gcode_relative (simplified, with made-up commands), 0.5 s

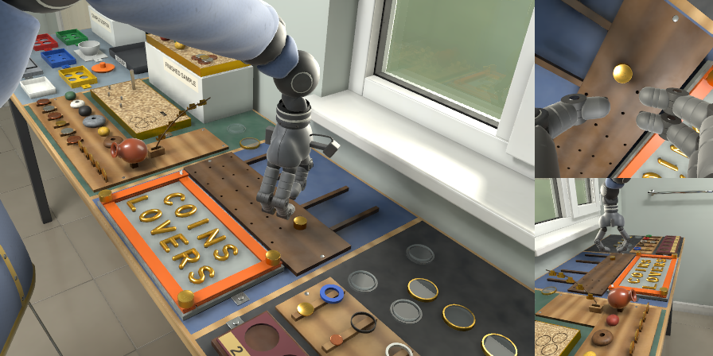R 694 111 45, -1 1 -100, -50 -86 -1, 29, tips 0 -26 158, 15 25 160, -15 25 160. Base. Camera 596 -680 623, 6 83 -55, 100 -6 2

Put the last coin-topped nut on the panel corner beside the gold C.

G91 G1 X23.9 Y-5.3 Z-18.4 A-0.4 B0.2 C6.4 S29.0
